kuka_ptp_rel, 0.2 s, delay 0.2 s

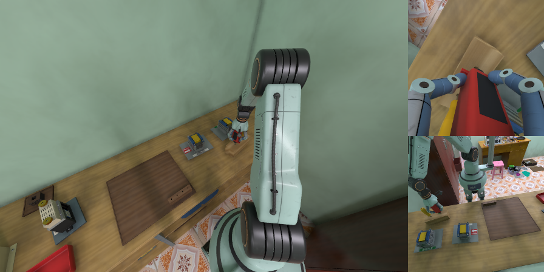R joints 41 35 102 5 39 -55, 380 -333 137, 0 0 -100, 98 18 0, 38, tips 0 -23 145, 25 14 145, -26 14 146. Torso joints 316. Base. Camera 33 164 768, 55 -39 -73, -58 -82 0

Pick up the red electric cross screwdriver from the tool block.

PTP_REL {A1 0.22, A2 -3.77, A3 -0.95, A4 -0.38, A5 4.73, A6 0.30}
GRIP(23.5)
SET_index({index_x -0.7, index_y 1.1, index_z -0.2})
SET_middle({middle_x 0.9, middle_y 0.4, middle_z -0.2})
